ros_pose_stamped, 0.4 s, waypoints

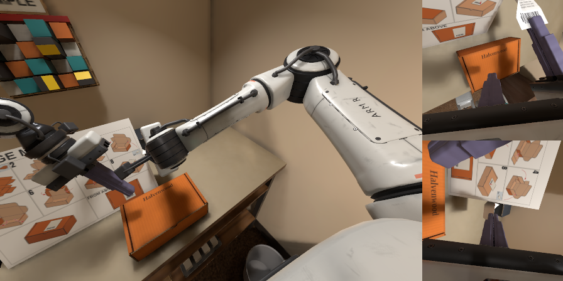R 559 -18 1010, 79 13 -61, 60 10 80, 0. L 444 70 992, -19 -46 -87, 14 -89 44, 0. Base. Camera 147 -37 1337, 71 -34 -62, -44 -90 0
right_pose: {position: {x: 0.5585, y: -0.0178, z: 1.0101}, orientation: {x: 0.578, y: 0.685, z: 0.339, w: 0.287}}
right_gripper: {position: 0.0000}
left_pose: {position: {x: 0.4438, y: 0.0695, z: 0.9922}, orientation: {x: 0.965, y: 0.046, z: -0.111, w: 0.231}}
left_gripper: {position: 0.0000}
base: {forward: 0.0000, left: 0.0000, turn_left: 0.000}

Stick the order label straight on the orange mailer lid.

right_pose: {position: {x: 0.4604, y: -0.0190, z: 1.0091}, orientation: {x: 0.588, y: 0.694, z: 0.315, w: 0.270}}
right_gripper: {position: 0.0004}
left_pose: {position: {x: 0.4437, y: 0.0693, z: 0.9921}, orientation: {x: 0.966, y: 0.046, z: -0.110, w: 0.231}}
base: {forward: -0.0001, left: 0.0000, turn_left: 0.000}
